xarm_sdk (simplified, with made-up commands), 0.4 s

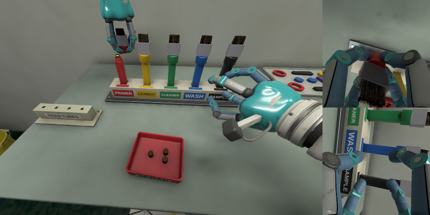R 397 -68 107, 79 56 -26, 55 -45 70, 50, tips 0 -32 123, 32 0 123, 0 31 123, -31 0 124. L 514 215 133, 1 1 -100, 95 -32 0, 21, tips 0 16 122, 19 0 123, 0 -18 122, -15 0 122. Base. Head 12 46. Camera 155 17 270, 68 15 -72, 22 -98 0
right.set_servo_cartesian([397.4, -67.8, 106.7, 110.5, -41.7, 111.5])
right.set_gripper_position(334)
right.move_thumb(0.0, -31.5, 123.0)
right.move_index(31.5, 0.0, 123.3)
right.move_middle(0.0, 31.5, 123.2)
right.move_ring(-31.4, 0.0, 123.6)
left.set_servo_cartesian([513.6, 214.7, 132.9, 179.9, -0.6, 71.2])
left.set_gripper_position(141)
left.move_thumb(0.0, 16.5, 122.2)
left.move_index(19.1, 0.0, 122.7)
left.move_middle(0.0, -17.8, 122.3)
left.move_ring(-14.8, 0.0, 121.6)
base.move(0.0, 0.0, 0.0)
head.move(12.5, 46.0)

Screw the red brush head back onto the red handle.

right.set_servo_cartesian([397.1, -67.8, 106.6, 110.5, -41.7, 111.5])
right.set_gripper_position(335)
right.move_thumb(0.0, -31.4, 123.1)
right.move_index(32.5, 0.0, 123.3)
right.move_middle(0.0, 31.4, 123.2)
right.move_ring(-31.3, 0.0, 123.6)
left.set_servo_cartesian([461.6, 205.8, 192.1, 180.3, -0.3, 77.2])
left.set_gripper_position(43)
left.move_thumb(0.0, -7.5, 106.2)
left.move_index(-16.5, 0.0, 95.3)
left.move_middle(1.0, 17.2, 96.3)
left.move_ring(17.3, 0.0, 97.6)
